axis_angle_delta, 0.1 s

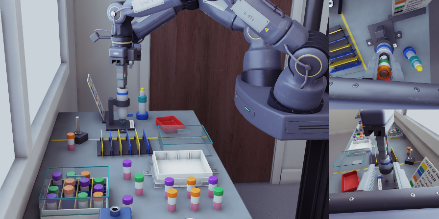R 568 -139 186, 8 96 -25, 100 -9 0, 34. L 577 -24 153, -1 0 -100, -34 -94 0, 18. Base. Camera 608 1309 528, -12 -94 -33, -99 12 3

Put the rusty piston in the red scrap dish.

right position: 0.0 0.0 0.0; rotation: -0.82 0.40 -0.40 0.1
left position: -0.1 0.0 0.3; gripper: 0.0
base: 0.0 0.0 0.0
